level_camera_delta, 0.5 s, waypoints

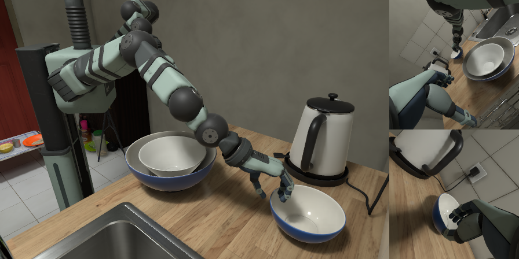R 169 360 425, 24 97 -9, 96 -25 -13, 25, tips 13 21 104, 18 58 105, 3 59 105, -10 59 102. L -101 213 791, 5 100 -7, -76 9 64, 81, tips 12 11 103, 18 -89 104, 4 -89 105, -11 -90 102. Camera 443, 0 43 90, 100 0 0

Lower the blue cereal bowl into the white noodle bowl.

R504522500500500500484t500507500i500490500m500490500r500490500 L500499500500500500499t500499500i500500500m500500500r500500500
